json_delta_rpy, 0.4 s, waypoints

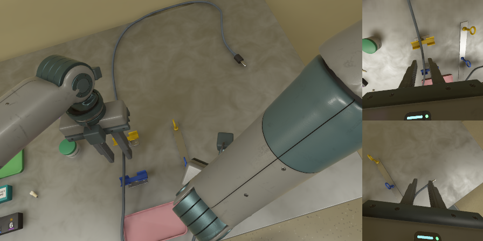R 494 -35 929, 31 -33 -89, -72 -69 1, 33. L 631 195 930, -21 4 -98, -20 -98 0, 34. Camera 374 53 1521, 43 -5 -90, -35 -93 -12

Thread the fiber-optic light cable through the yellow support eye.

{"right": {"position": {"x": -10.9, "y": 11.6, "z": -29.9}, "rotation": {"roll": -2.2, "pitch": -2.3, "yaw": -29.2}}, "left": {"position": {"x": 0.5, "y": -0.6, "z": 0.0}, "rotation": {"roll": 0.0, "pitch": 0.0, "yaw": -0.1}}}
